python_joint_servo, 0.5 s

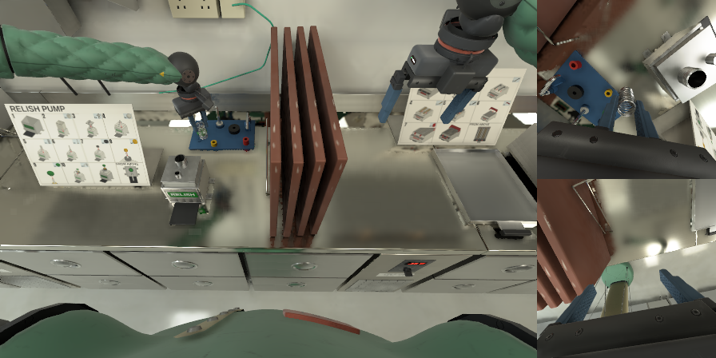R joints 65 60 -45 139 99 -114 75, 507 -270 1346, 0 0 -100, 0 -100 0, 110. L joints 97 46 -118 103 -91 66 93, 769 254 1071, 1 0 -100, -60 80 0, 28. Torso joints 902. Base. Camera 138 1 1650, 58 1 -82, 2 -100 0
right.servo_j([1.130, 1.054, -0.790, 2.420, 1.719, -1.985, 1.311])
right.gripper.move(0.110)
left.servo_j([1.697, 0.810, -2.062, 1.800, -1.589, 1.153, 1.618])
left.gripper.move(0.028)
torso.move(0.902)
base.move(0.000, 0.000, 0.000)

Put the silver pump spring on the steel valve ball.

right.servo_j([1.131, 1.052, -0.791, 2.418, 1.719, -1.987, 1.311])
left.servo_j([1.805, 0.991, -2.087, 2.034, -1.605, 1.224, 1.659])
left.gripper.move(0.000)
